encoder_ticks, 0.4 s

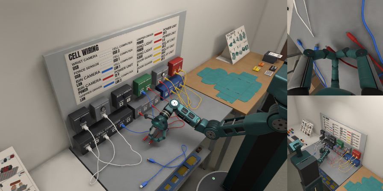R joints 80 42 68 72 -89 111, 358 -495 42, 56 2 -83, -83 -4 -56, 1, tips 0 -6 134, 9 5 137, -9 5 136. Torso joints 535. Base. Camera 965 4 976, -58 -55 -61, -69 72 1
2956,2523,2826,2869,1041,3316,1,0,-6,134,9,5,137,-9,5,136,535,0,0,2048

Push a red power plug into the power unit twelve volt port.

3022,2355,3157,2826,1093,3503,0,0,3,128,-8,-5,122,8,-4,122,535,0,0,2048
